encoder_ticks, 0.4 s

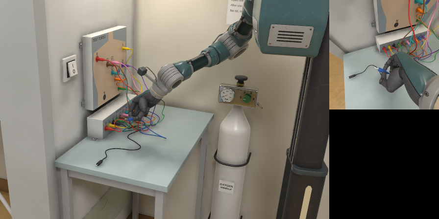R joints 17 50 -55 107 7 -60 127, 484 -177 115, 28 46 -84, 61 -76 -21, 0, tips 17 35 106, 19 55 108, 7 45 63, -10 43 56, -22 42 51. Torso joints 902. Base. Camera 222 1074 656, 11 -93 -36, -99 -13 4
2238,2611,1425,3264,2124,1365,3488,0,17,35,106,19,55,108,7,45,63,-10,43,56,-22,42,51,902,0,0,2048

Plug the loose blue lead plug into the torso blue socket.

2167,2736,1506,3306,2204,1364,3644,0,19,49,97,22,42,99,7,44,63,-11,44,55,-21,42,51,903,0,0,2048
